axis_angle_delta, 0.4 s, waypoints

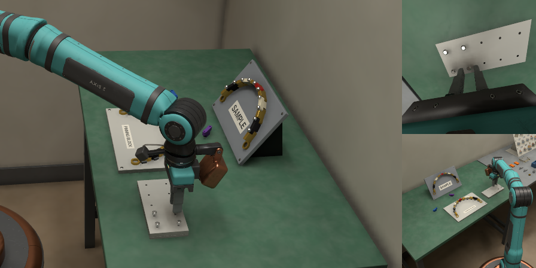R 693 -210 51, 0 0 -100, -28 96 0, 23. Camera 738 -1436 1027, 0 84 -54, 99 6 9

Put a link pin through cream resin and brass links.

position: 0.0 0.0 -1.3; rotation: -0.99 -0.02 -0.16 0.1
